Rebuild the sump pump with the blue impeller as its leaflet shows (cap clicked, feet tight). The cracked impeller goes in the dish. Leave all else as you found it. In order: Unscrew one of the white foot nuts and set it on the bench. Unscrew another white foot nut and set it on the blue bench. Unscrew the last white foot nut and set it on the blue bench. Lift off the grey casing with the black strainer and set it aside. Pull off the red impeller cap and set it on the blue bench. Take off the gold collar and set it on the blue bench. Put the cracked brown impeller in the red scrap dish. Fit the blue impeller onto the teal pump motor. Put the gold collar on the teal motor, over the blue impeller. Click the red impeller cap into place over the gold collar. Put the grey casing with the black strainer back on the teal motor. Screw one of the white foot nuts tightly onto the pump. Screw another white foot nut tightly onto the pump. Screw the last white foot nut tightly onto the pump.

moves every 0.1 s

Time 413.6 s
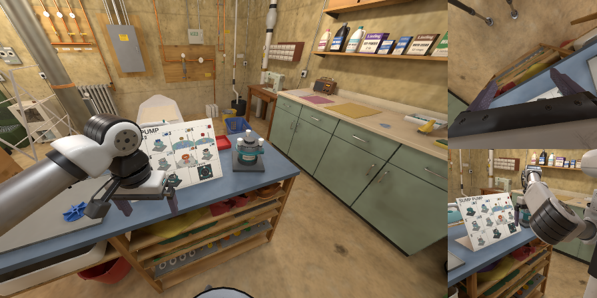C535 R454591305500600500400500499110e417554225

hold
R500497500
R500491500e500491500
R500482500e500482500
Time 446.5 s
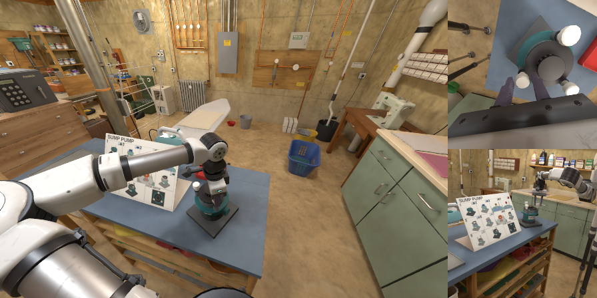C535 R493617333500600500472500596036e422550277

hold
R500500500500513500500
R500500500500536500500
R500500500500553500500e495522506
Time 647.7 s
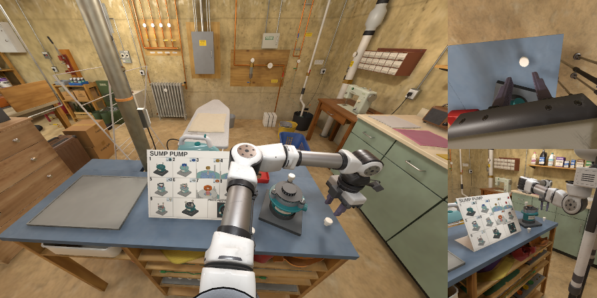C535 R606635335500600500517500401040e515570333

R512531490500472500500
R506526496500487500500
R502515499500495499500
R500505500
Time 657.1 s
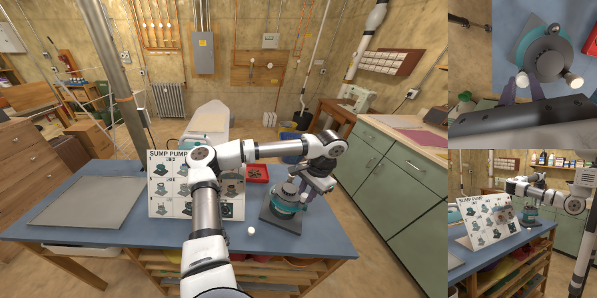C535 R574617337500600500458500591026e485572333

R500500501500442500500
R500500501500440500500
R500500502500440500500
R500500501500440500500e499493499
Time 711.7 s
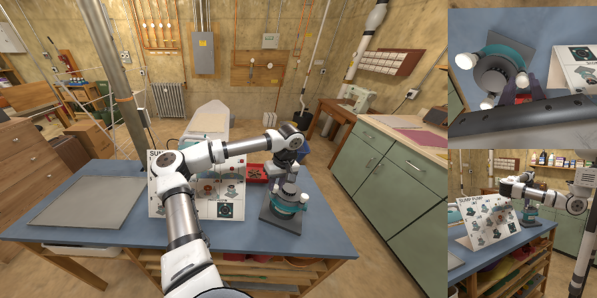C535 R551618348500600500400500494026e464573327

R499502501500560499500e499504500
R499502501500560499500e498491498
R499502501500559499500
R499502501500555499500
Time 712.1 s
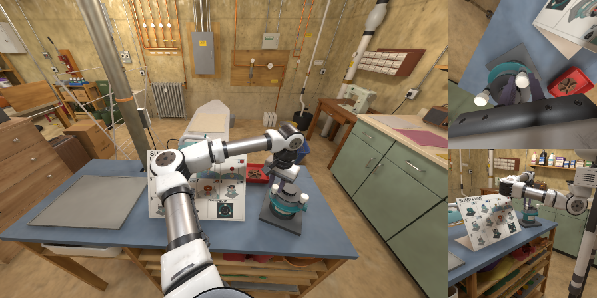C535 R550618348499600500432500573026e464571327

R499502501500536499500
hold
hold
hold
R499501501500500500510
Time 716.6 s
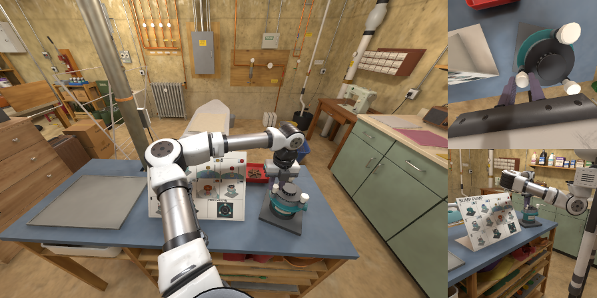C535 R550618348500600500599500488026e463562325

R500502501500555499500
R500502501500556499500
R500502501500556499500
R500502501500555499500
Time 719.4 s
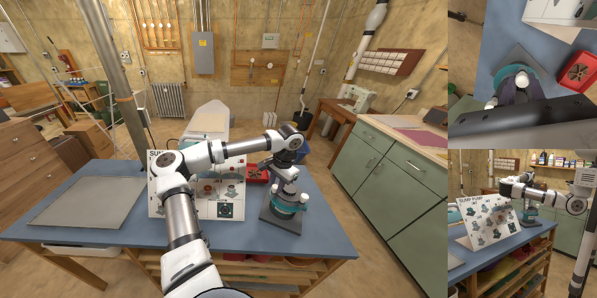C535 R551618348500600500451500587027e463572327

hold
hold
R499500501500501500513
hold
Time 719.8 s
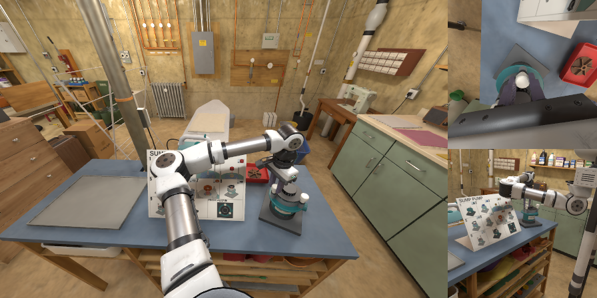C535 R551618348500600500457500590026e463573327

hold
R500500500500501500500
hold
hold
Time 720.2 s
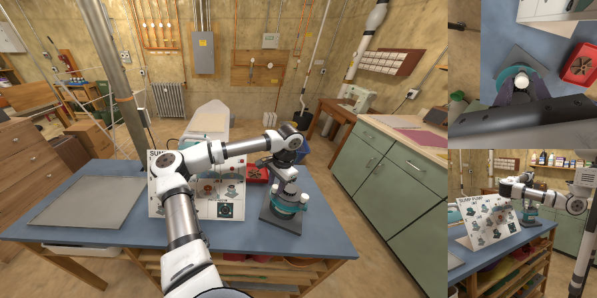C535 R550618348500600500458500591040e463573327

hold
hold
R500490500
R500479500
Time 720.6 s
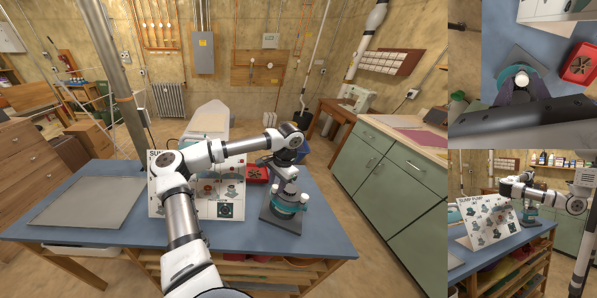C535 R550615348500600500458500591040e463572326

R500467499
R499459497
R497456492
R493458485
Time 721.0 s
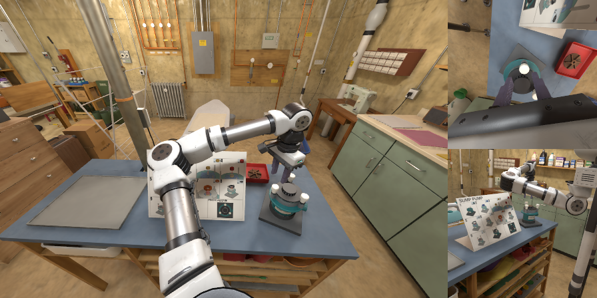C535 R550599345500600500458500591040e464564326

R489466474
R487475467
R488485470
R491492477
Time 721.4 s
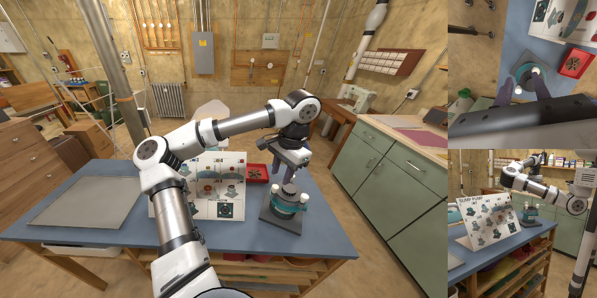C535 R545589333500600500458500591040e460558322

R495497487
hold
hold
hold
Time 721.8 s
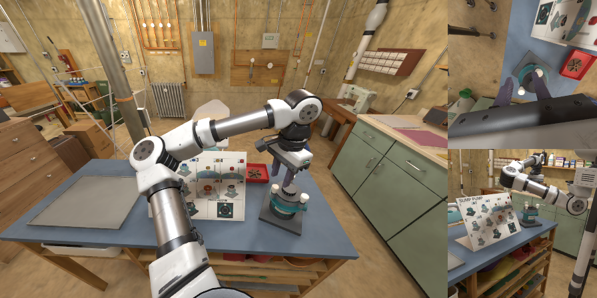C535 R544588331500600500457500590040e459557321

hold
hold
hold
hold
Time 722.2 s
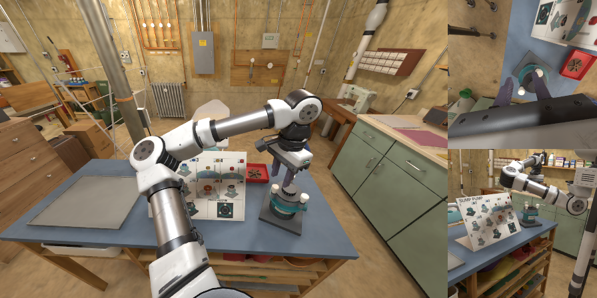C535 R544588331500600500457500591040e459557321

hold
hold
hold
hold
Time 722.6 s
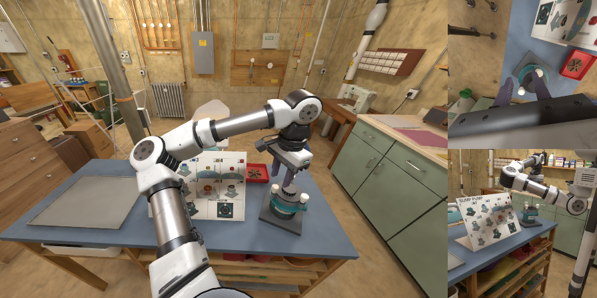C535 R544588331500600500457500591040e459557321

done
